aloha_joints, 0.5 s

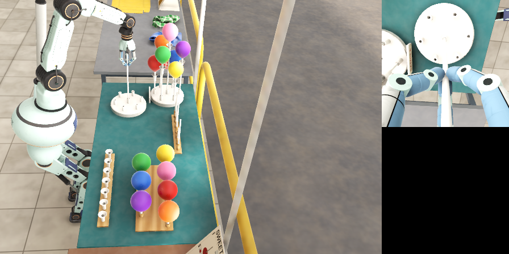R joints -24 6 107 -8 62 -118, 377 147 314, -2 -7 -100, -82 57 -2, 3, tips 0 -9 146, 9 5 147, -7 4 146. Torso joints 252. Base. Camera 143 -1703 1435, 26 72 -65, 96 -27 8
[-0.414, 0.105, 1.859, -0.138, 1.088, -2.056, 0.02, 0.000, -0.009, 0.146, 0.009, 0.005, 0.147, -0.007, 0.004, 0.146, 0.252, 0.000, 0.000, 0.000]

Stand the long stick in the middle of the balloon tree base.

[-0.408, 0.122, 1.889, -0.138, 1.038, -2.056, 0.00, 0.000, 0.000, 0.141, -0.005, -0.004, 0.138, 0.006, -0.003, 0.138, 0.252, 0.000, 0.000, 0.000]
